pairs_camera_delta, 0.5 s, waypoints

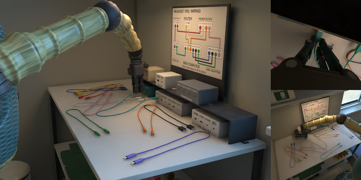R 16 -2 1622, 7 96 28, 41 23 -88, 15. Camera 464, -1 -97 -26

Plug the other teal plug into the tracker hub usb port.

position x=+9 y=-1 z=+3 rotation rx=+0.0 ry=+0.2 rz=-0.1 grip=-15
